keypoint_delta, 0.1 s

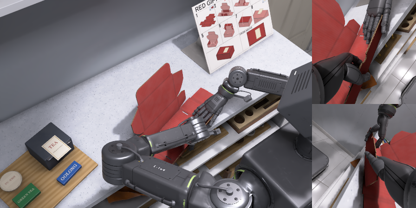R 230 1169 833, -3 100 -3, -82 -4 -57, 24, tips 47 87 62, 21 119 83, 4 129 86, -15 122 82, -34 103 71. L 125 1147 688, 9 97 -23, 37 -24 -90, 31, tips 18 -35 102, 14 -79 105, 3 -79 105, -11 -81 102, -23 -81 89. Base. Camera 2021, 1 79 61, 100 -1 0

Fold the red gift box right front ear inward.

R497504496499499503507501508t495501500i499500501m500500500r500501500l500500500 L499507502504496489502501497t500498499i502498500m501497500r500500500l500499500 B500500500
